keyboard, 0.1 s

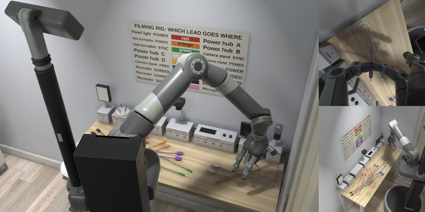R 380 1190 1137, 0 100 4, -80 2 -60, 0, tips 0 -13 157, 30 94 176, 0 8 160, -30 94 176. Base. Camera 1312, -3 59 81, 100 6 0

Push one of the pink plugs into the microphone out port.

> d13 f1 w3 e8 l1
